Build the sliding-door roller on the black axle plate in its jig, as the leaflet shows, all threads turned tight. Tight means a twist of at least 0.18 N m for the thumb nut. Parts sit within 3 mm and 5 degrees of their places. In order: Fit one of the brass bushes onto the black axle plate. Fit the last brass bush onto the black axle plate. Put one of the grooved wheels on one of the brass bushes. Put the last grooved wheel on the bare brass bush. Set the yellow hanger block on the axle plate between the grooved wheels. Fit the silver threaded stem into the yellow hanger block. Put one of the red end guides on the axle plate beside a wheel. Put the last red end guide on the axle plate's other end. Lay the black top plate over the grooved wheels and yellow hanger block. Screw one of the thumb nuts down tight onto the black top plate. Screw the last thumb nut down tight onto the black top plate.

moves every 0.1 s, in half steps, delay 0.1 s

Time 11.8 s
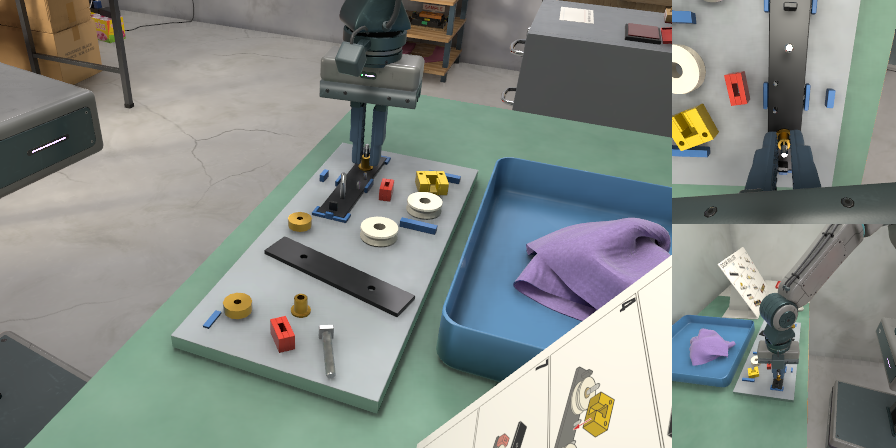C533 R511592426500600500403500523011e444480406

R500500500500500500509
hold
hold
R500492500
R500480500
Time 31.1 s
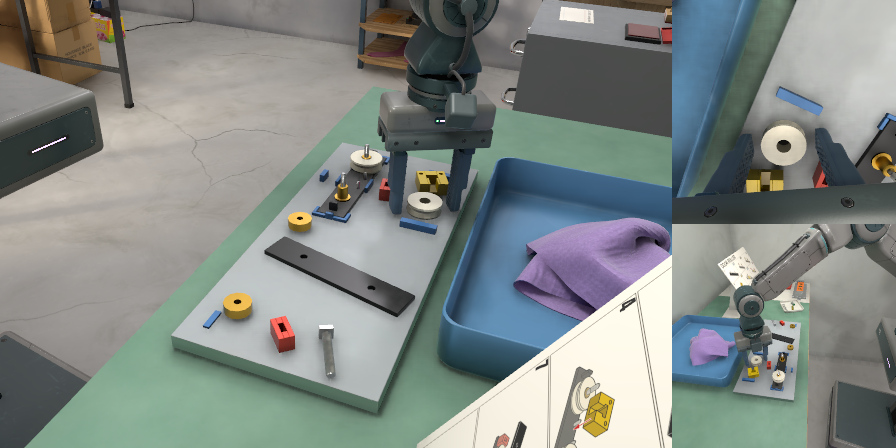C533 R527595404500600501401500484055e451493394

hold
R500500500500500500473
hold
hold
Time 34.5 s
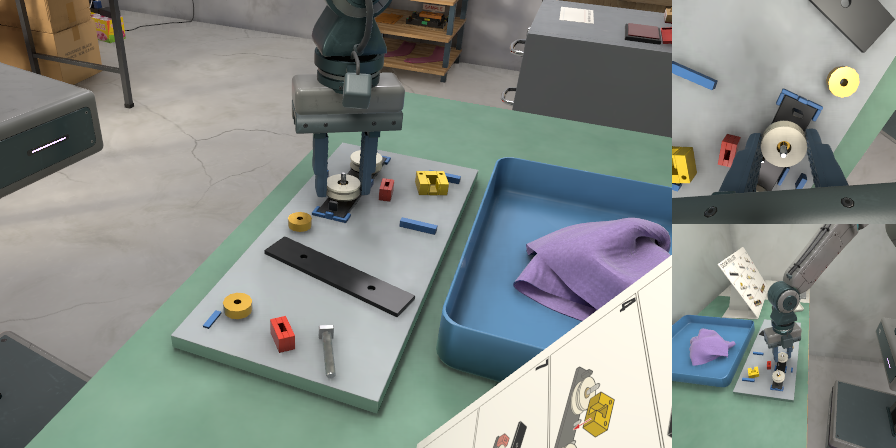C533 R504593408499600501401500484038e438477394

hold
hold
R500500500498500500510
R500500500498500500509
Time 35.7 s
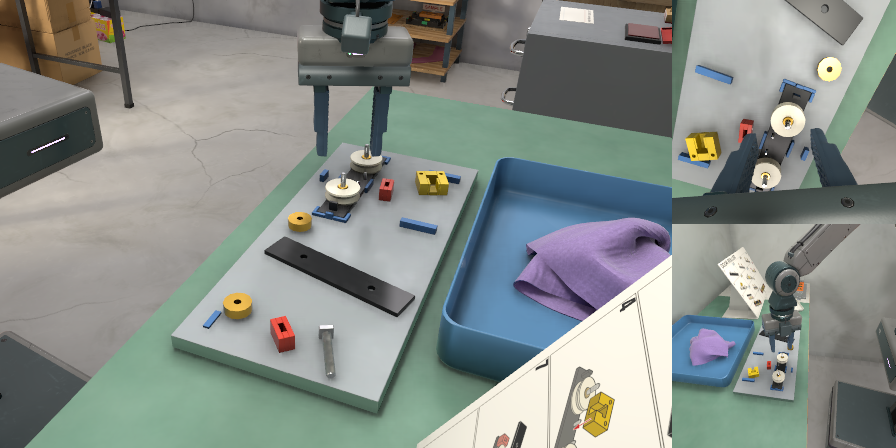C533 R507575409500600501400500507047e433470399

R557468519500602500500
R559494520500606500500
R559512520500606500500
R557538521500604500500
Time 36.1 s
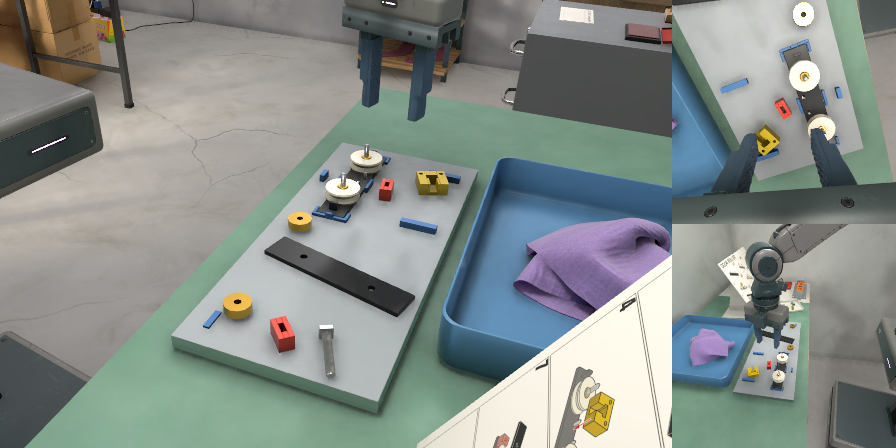C533 R520569413500600501433499574047e441476408

R553562518500598500500
R539574512500574500500
R524572507500546498500
R511556504500522498500
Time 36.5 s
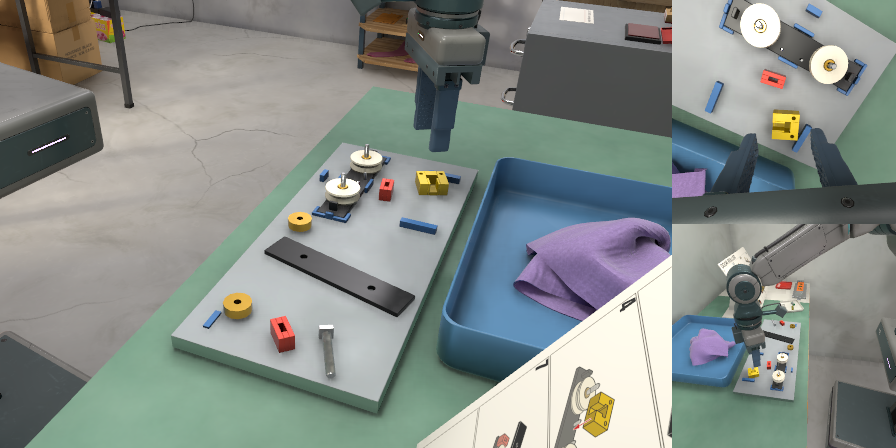C533 R530583416499600501489499599047e451488413

R502538502
R500520500
R500506498500500500500
hold
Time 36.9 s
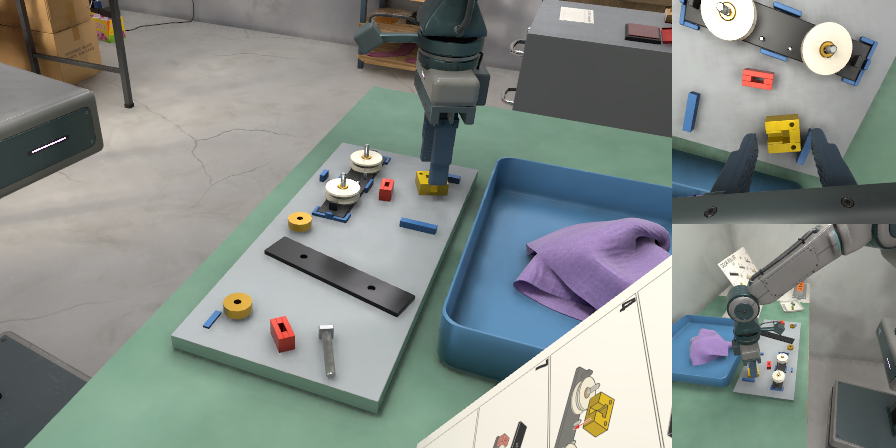C533 R531590417500600500495500600047e452490414

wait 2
R500502500
R500506500
R500512500
R500512500
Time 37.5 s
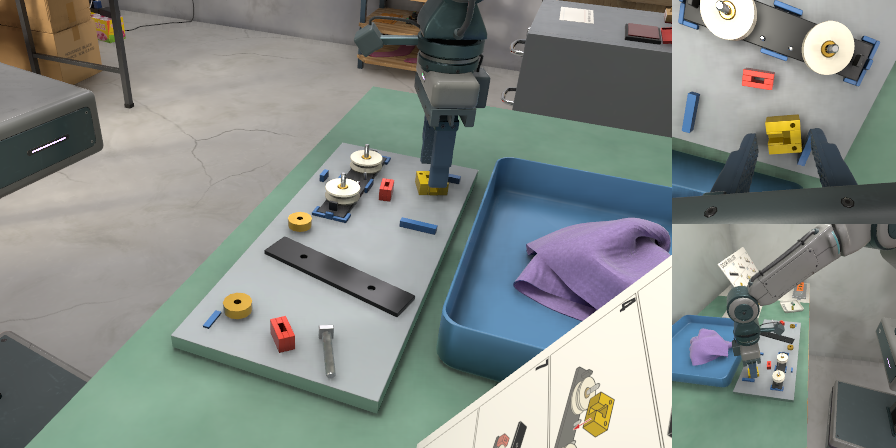C533 R531591417500600500495500600047e453491414

R500510500
R500508500
hold
hold
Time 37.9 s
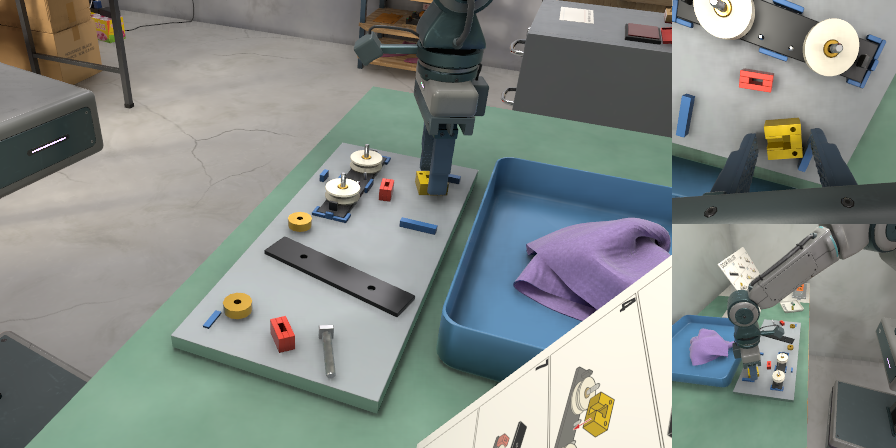C533 R531593417500600500495500600047e453492414

R500498500500502500473
hold
hold
hold
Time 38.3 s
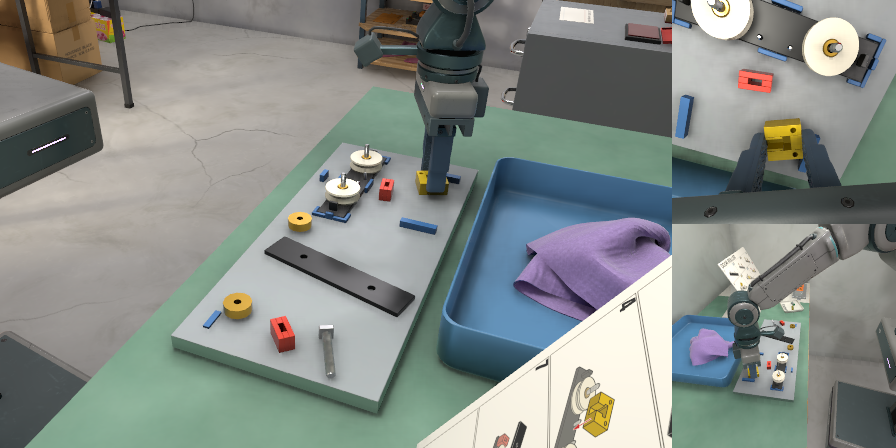C533 R531593417500600500496500600031e453492414

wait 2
R498488500500502500500
R496476499500508500500
R485470499500532500500
R476476501500558500500
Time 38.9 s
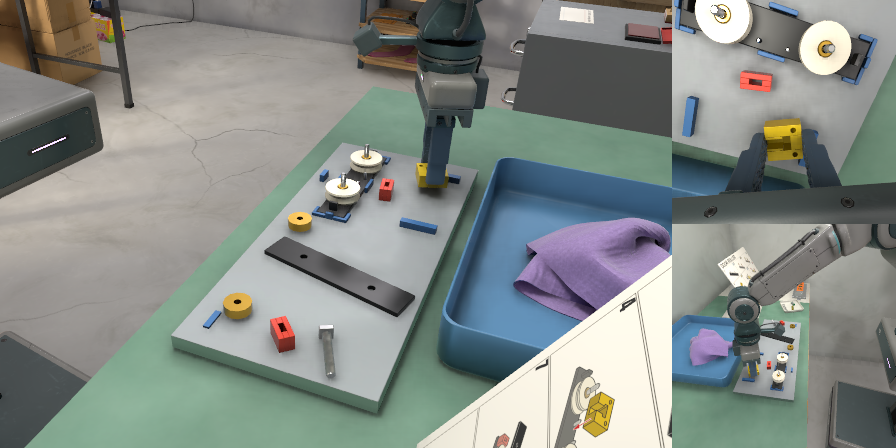C533 R529589417500600500507500600031e451489415

R469480500500576500500
R465486501500586500500
R463490500500590500500
R463492500500592500500
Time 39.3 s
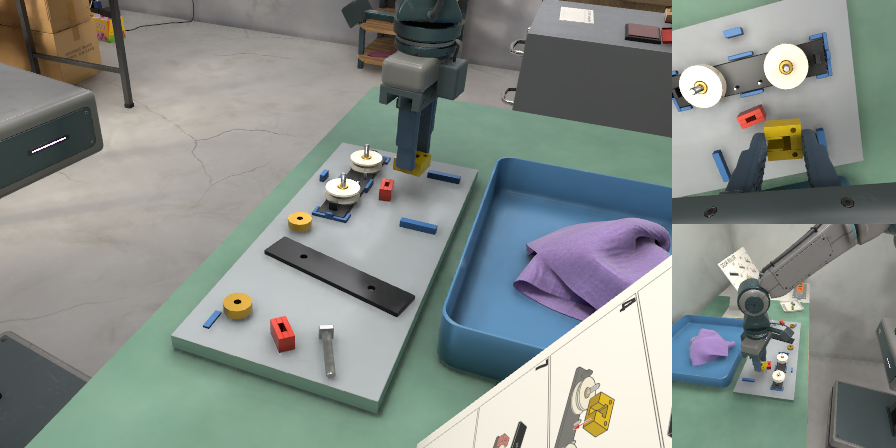C533 R522586417500600500563500578031e446482420

R461494500500592500500
R463498500500592500500
R464498501500590500500
R465500501500588500500
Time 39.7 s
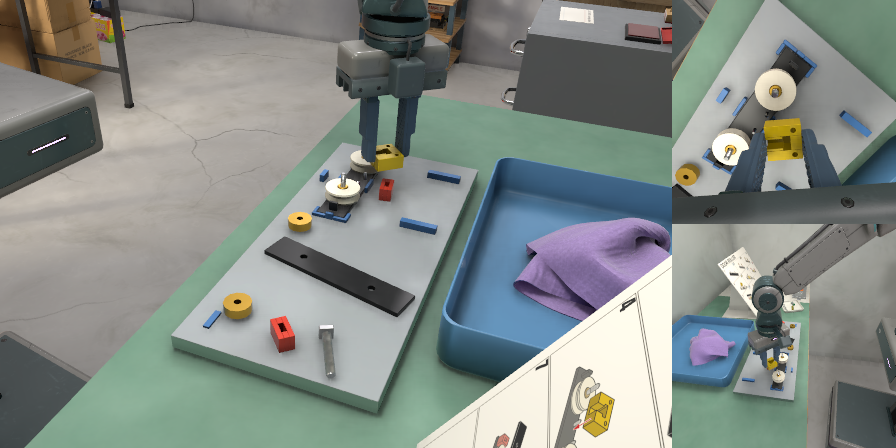C533 R515585417500600500596500528031e443478425

R467502501500580500500
R473504499500566500500
R481506498500548500500
R487506499500532500500
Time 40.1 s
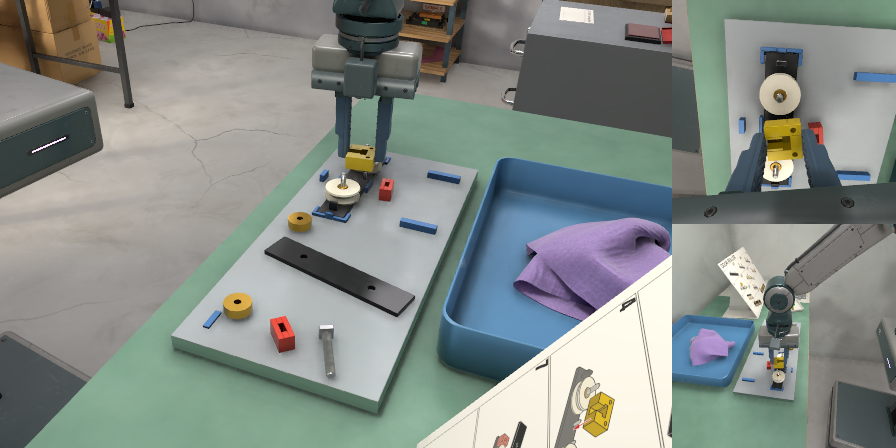C533 R508586417500600500596500471031e439475431

hold
R498500500500504500500
hold
hold
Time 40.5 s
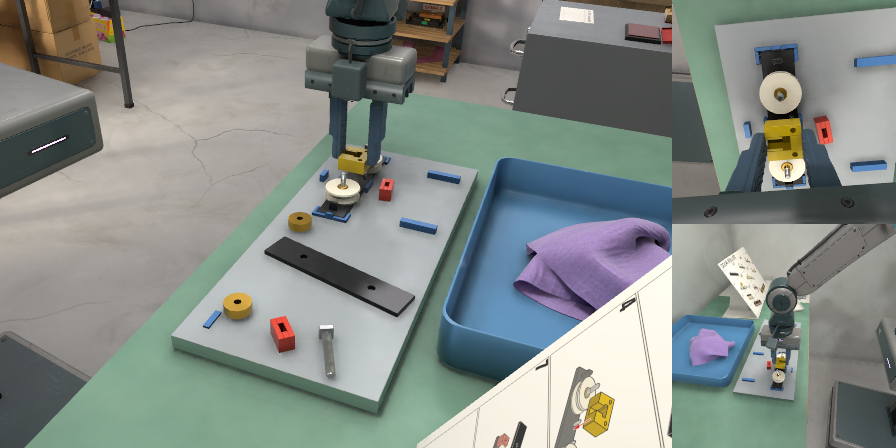C533 R508586417500600500593500464031e438474432

hold
R500502500
R500504500
R500506500
R500506498
R500510498
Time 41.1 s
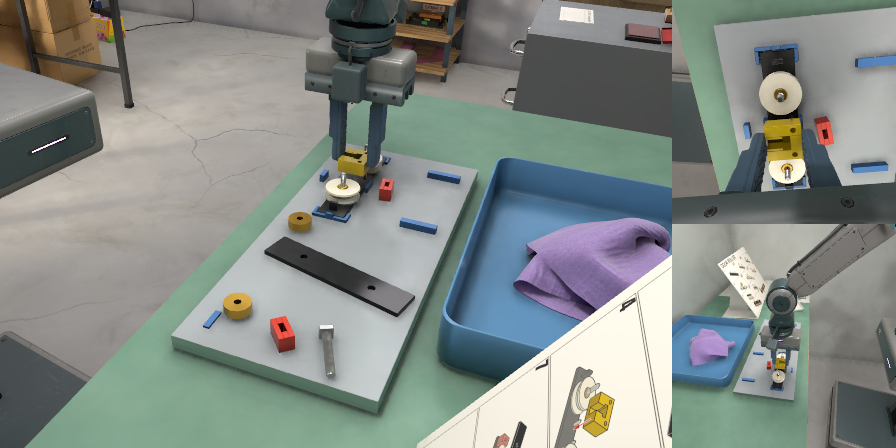C533 R508587417500600500593500464031e439475432

R500514500
R500518500
R500516500
R500512500
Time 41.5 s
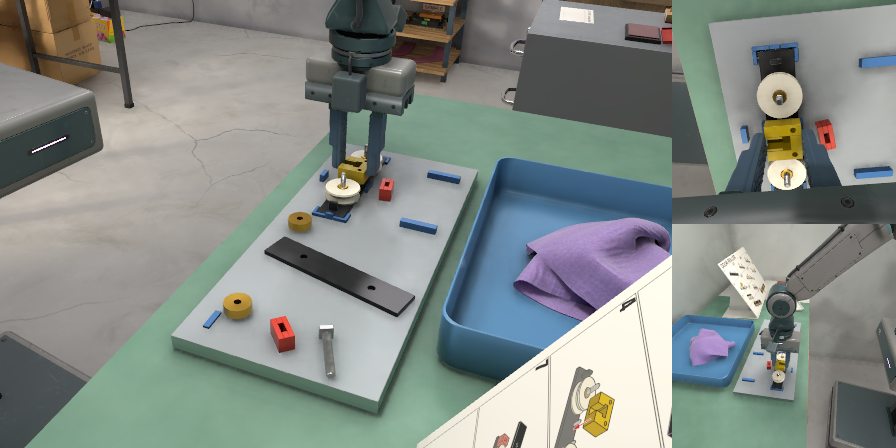C533 R508590416500600500593500464031e440477432

R500506500
R500504500
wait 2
R500502500
R500500500
hold
R500502498502498500500
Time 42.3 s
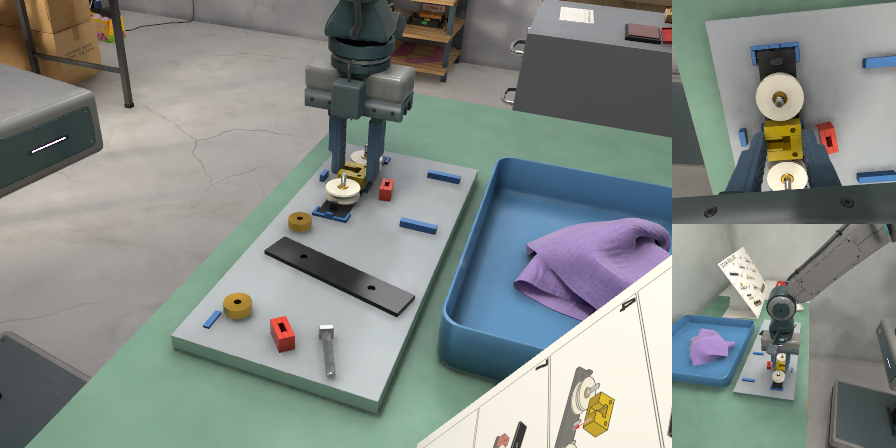C533 R508591416500600500593500464031e441477432

R502502498
R504500499500502500500
R502500502
R501500504500502500500
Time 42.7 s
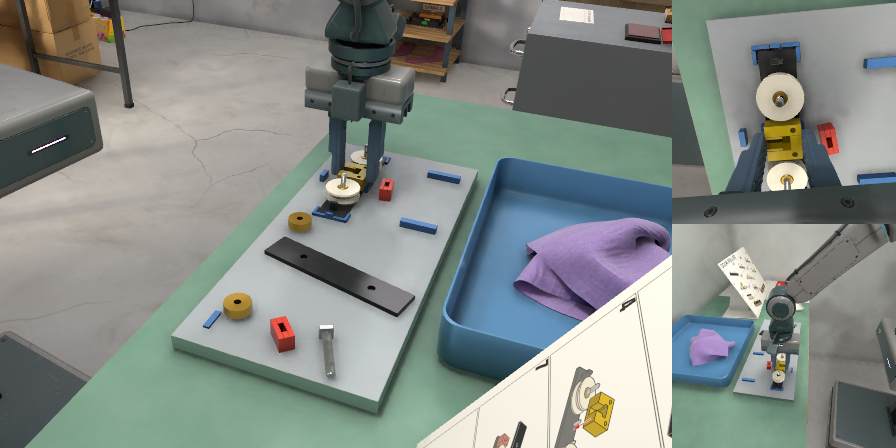C533 R508592416500600500593501464031e441477431

R498500502
R498500500
R498500498
R502500498500498500500
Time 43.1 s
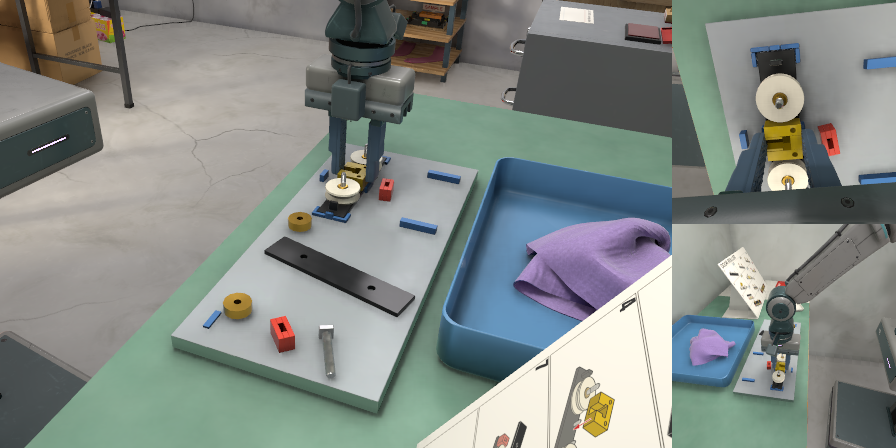C533 R507592417500600501593500463031e441477431

hold
hold
hold
R500500500500500498510
R500500500500500500505
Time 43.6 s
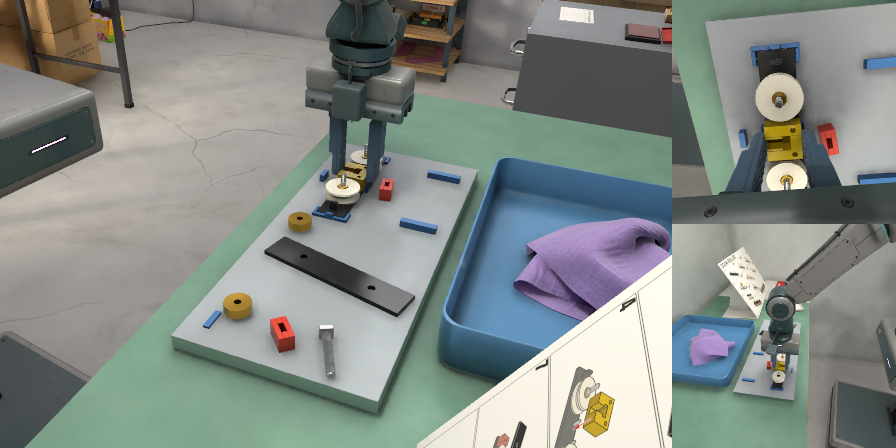C533 R508592417500600501593500464031e441477431

R500500500500500500500
hold
R500492498
R500478498500498500500
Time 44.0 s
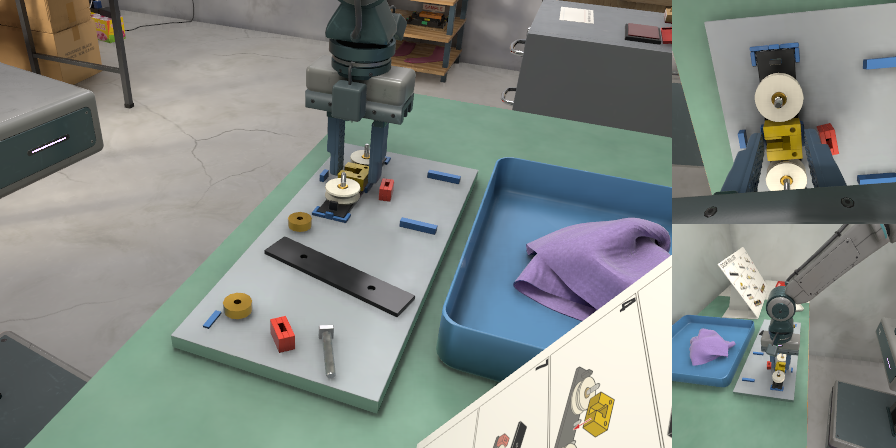C533 R508592417500600500593500464036e441477431

R498462488500484500500
R496448472500460500500
R496444450500434500487
R495454436500412500500
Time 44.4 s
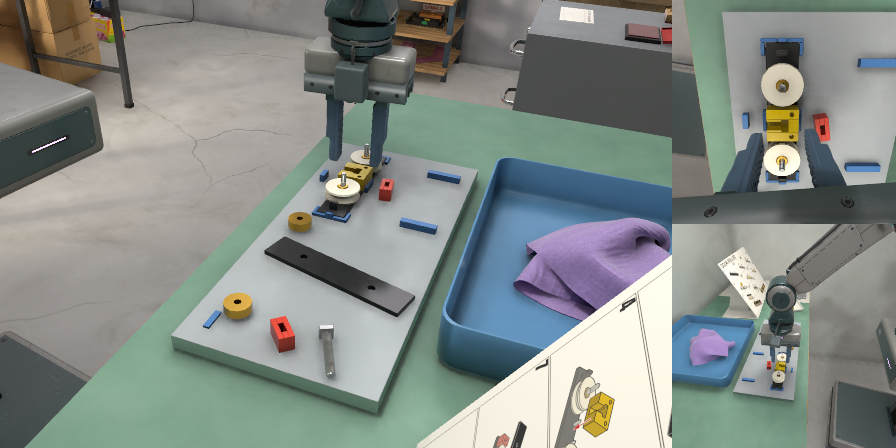C533 R507584414500600500598500478036e438473428

R494466430500400500500
R493474428498398500500
R493480426498398500500
R493486428500396500500
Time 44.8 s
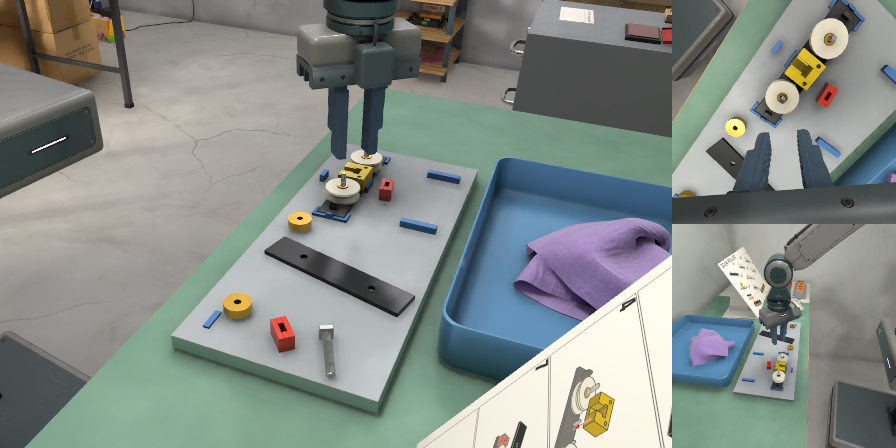C533 R506576397500600500584500554023e433468412

R493492428500396500500
R493496428500398500500
R495498427500398500500
R495500427500396500500
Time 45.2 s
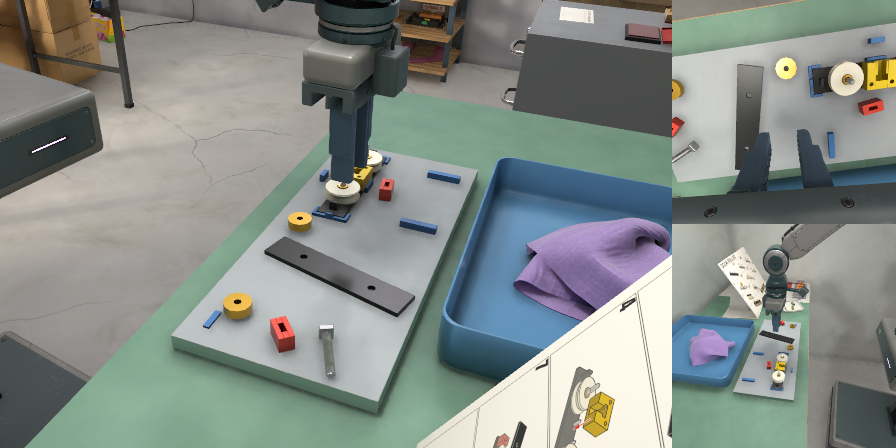C533 R505574382500600501523499597023e432469399

R493504428500396500500
R493506428498396500500
R493512428498398500500
R493516428500398500500
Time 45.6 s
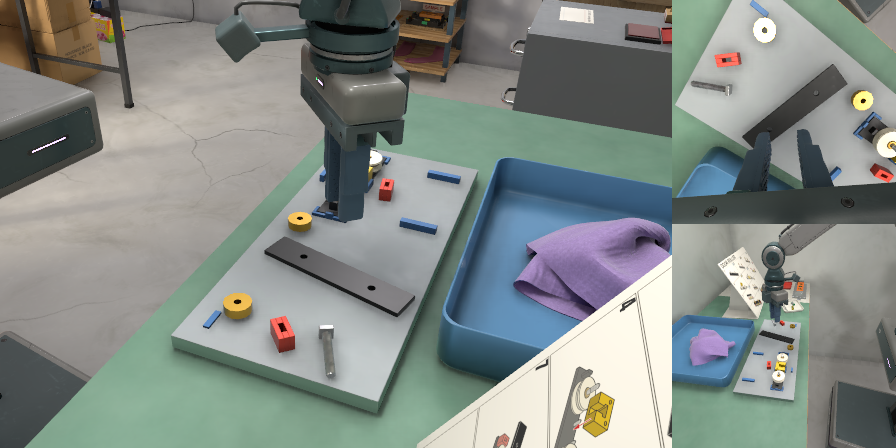C533 R504575366500600500448500585023e430472386

R493522428500396500500
R493528428500396498500
R495536436500406500500
R495546446500422500500
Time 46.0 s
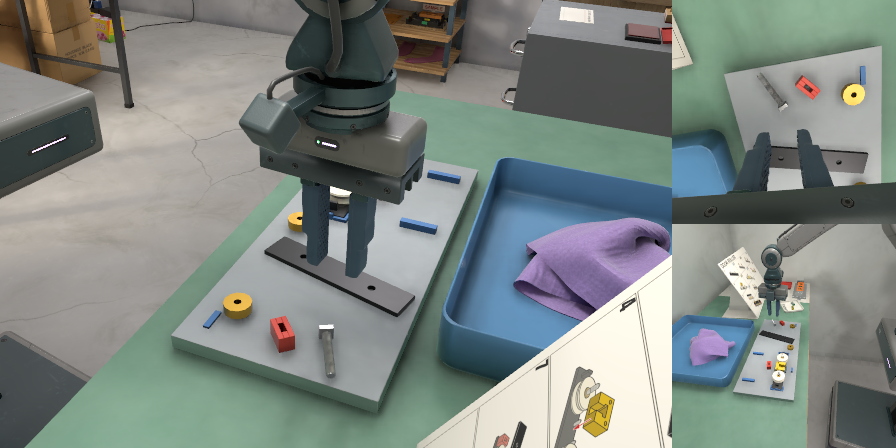C533 R502580351500600501403500526023e428479372

R498546462500444500500
R498538480500470500500
R499524494500488498500
R500510500
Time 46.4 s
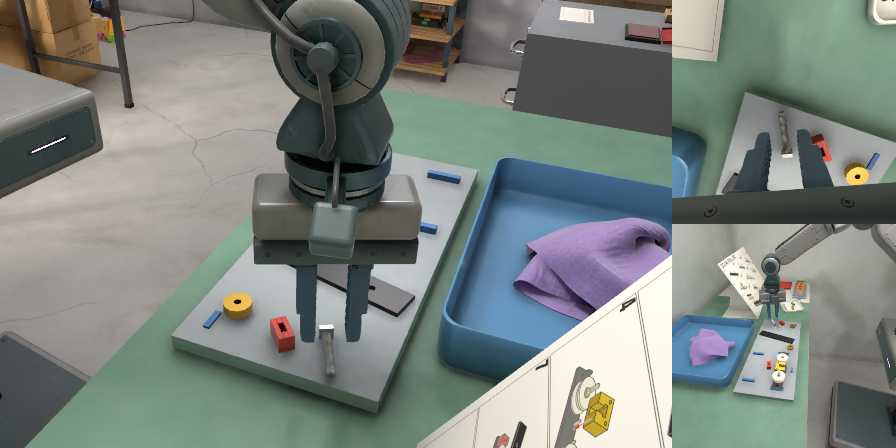C533 R501589344500600501400500491023e429485366

R500502500
hold
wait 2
R500504500
R500508498
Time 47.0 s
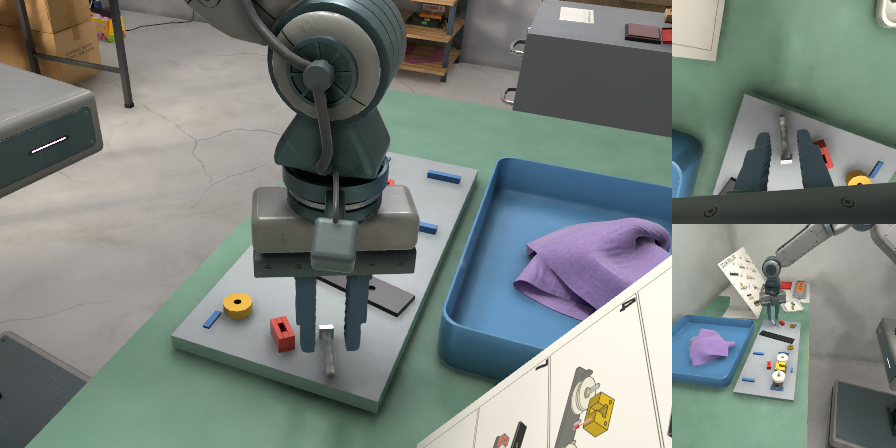C533 R502590344500600501400500491023e429485366

R500510498500498500500
R500512500
R500516500
R500518500
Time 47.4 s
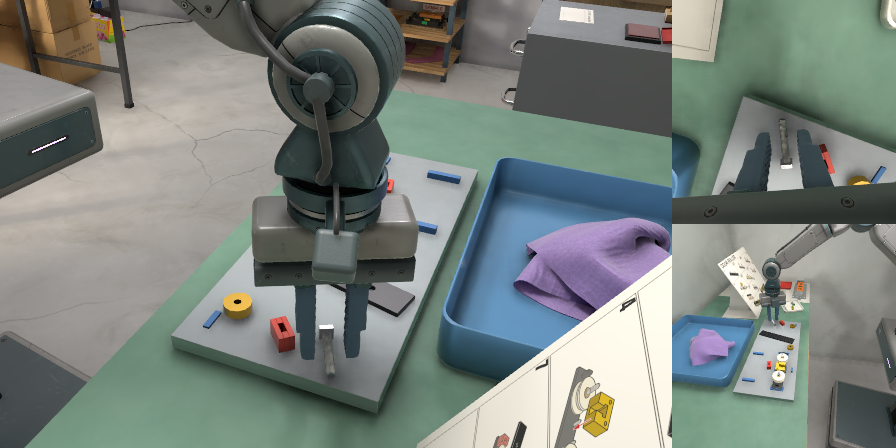C533 R502592344500600501401501490023e430487365

R500514500
R500508500
R500504500
hold
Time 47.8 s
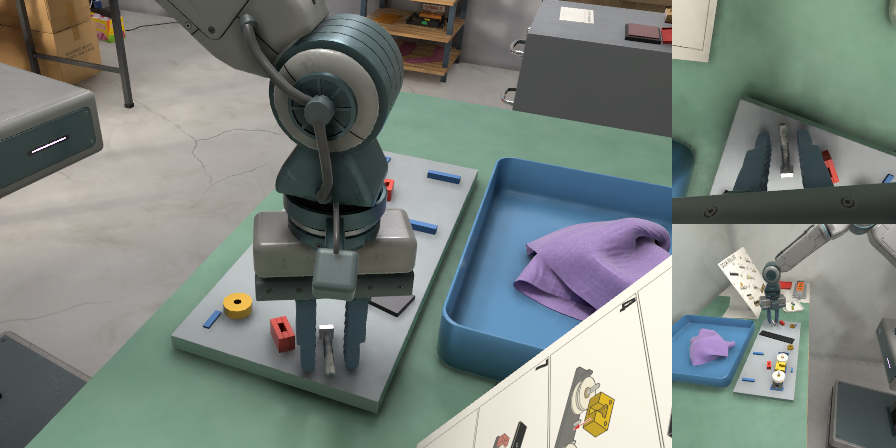C533 R502595344500600501401500490023e431488365

R500500500500500500476
hold
hold
hold
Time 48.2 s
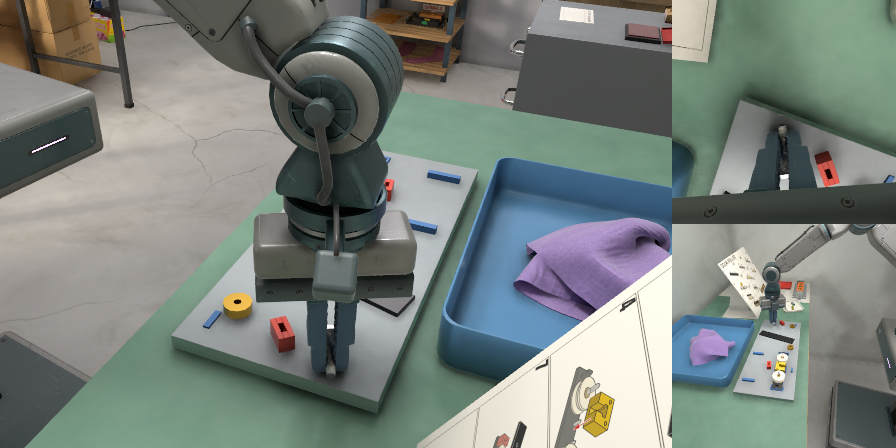C533 R502595344500600501401500490006e431488365

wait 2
R498486502500502500500
R499470506500506500500
R499456527502520502500
R500450551504538501500
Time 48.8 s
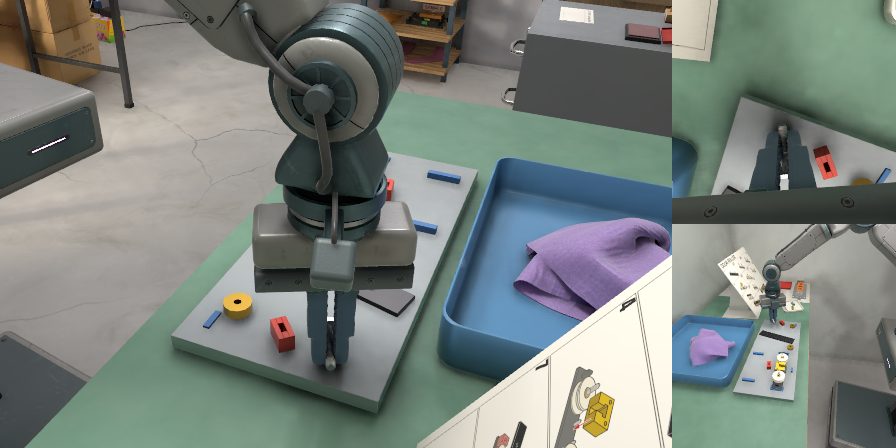C533 R502591345500600501400500494006e429484367

R500454580506560501500e498452558
R498462600509576502500
R500472610509582504500
R499480611509584506500
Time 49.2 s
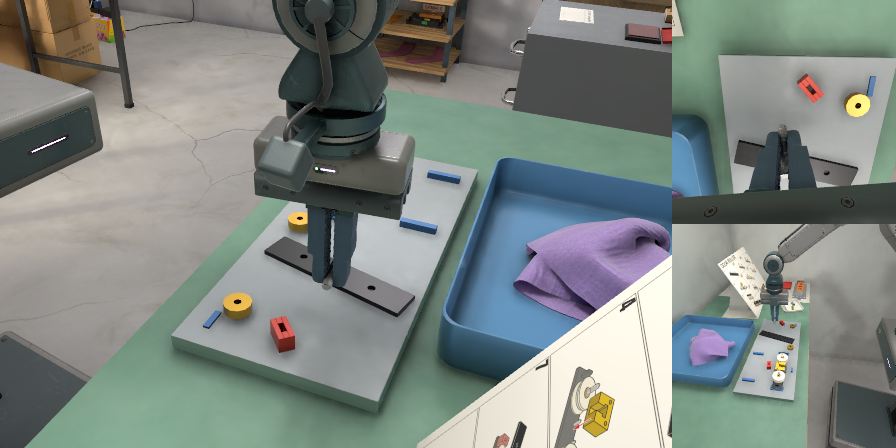C533 R502582363501600506408498540006e429474380

R499488613509586506500
R499494613510588508500
R501498612510588510500
R500502610510586510500
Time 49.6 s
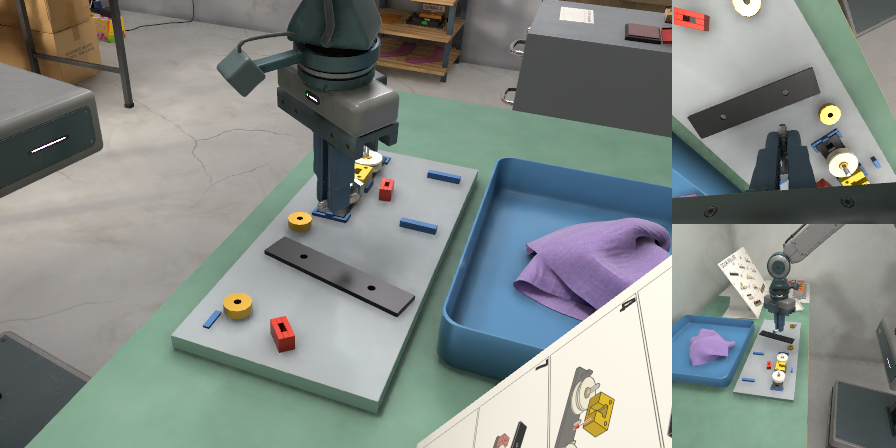C533 R501579387501599512451490587006e430469394

R499510611511586512500
R498516609511582512500
R501524594508570511500
R499528574508556511500
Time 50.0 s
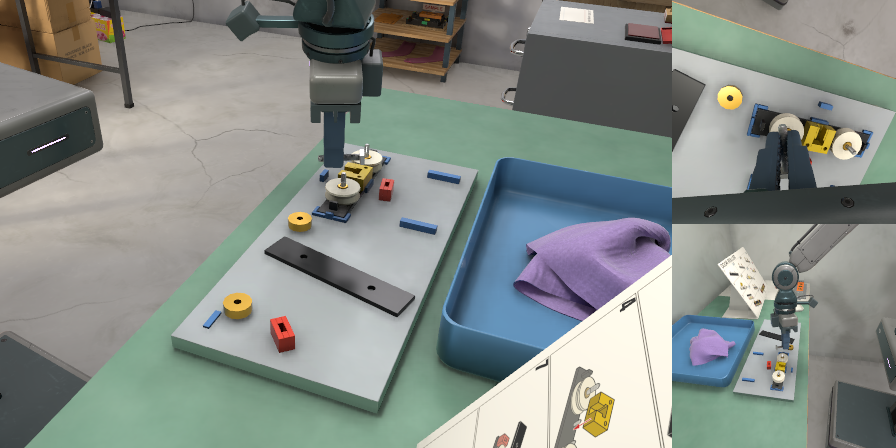C533 R501581408501598518505482598006e432468403

R499528545506536507500
R501526522503520504500
R500516508
hold
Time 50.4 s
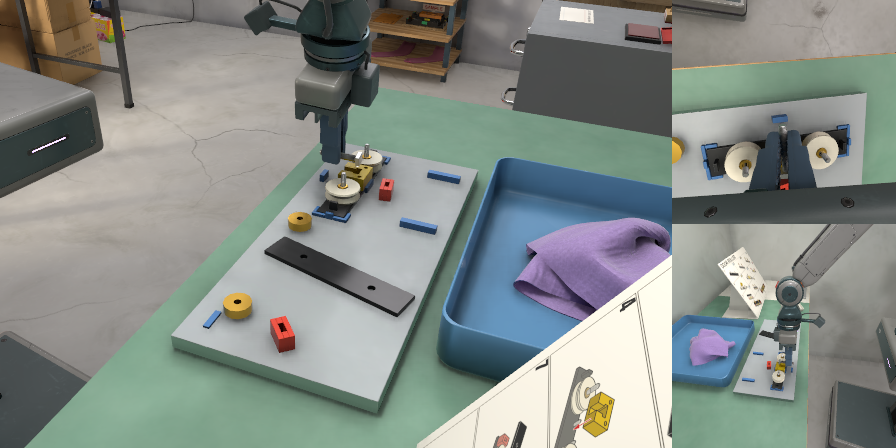C533 R501588420502598521535480591006e435471409

hold
hold
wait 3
R500502500
R500504502
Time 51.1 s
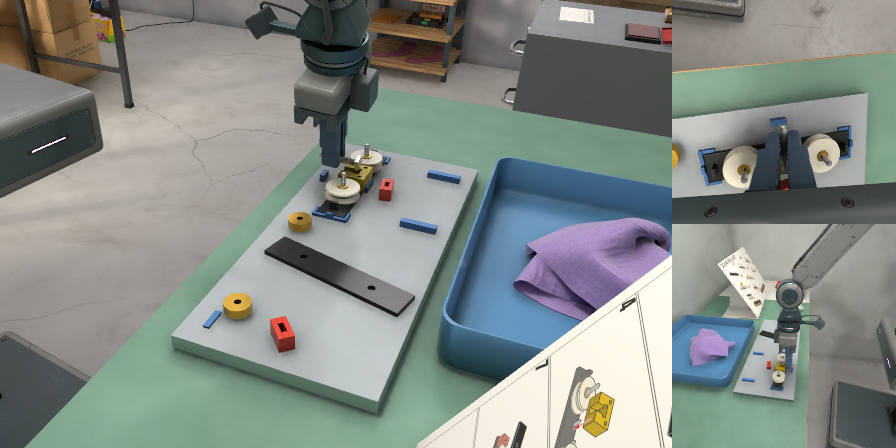C533 R501588419502598521535480591006e435470408

R500506500
R500504500
R498502498
R498502498
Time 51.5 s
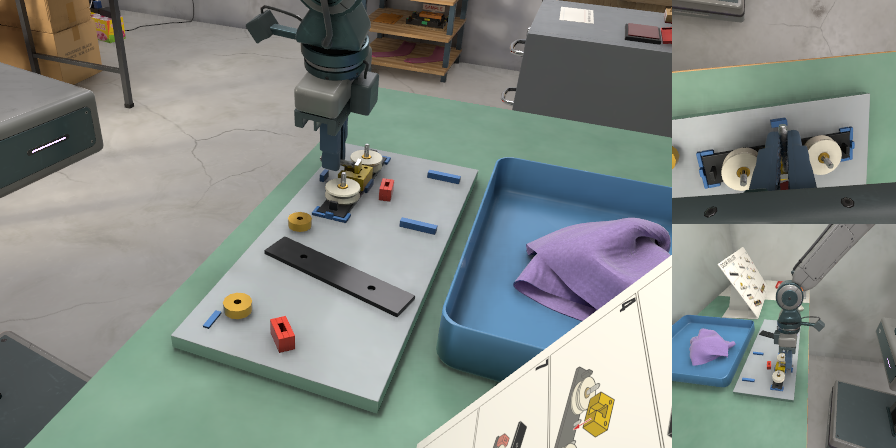C533 R501589420502598521535480591006e436471408

R500504498498500500500
R500504498494500501500
R500506500483500508500
R500506502474500512500
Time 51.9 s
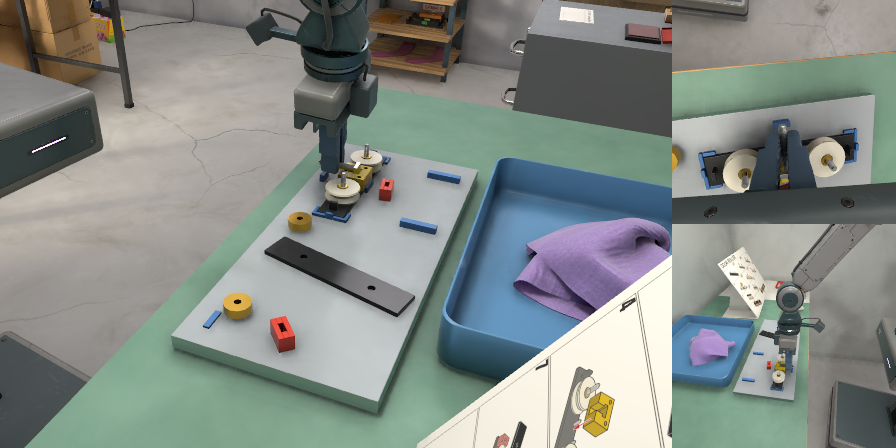C533 R501590419499599515536486592006e437472412

R500508502475500509500
R500508500483500506500
R500508498490500502500
R500508500
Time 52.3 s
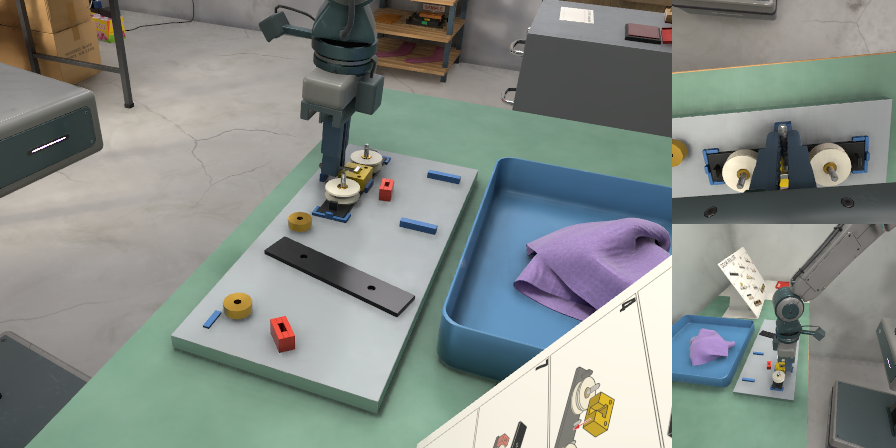C533 R501592419494600502536501593006e439474420

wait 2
R500500500
hold
R500500500500500500510
hold
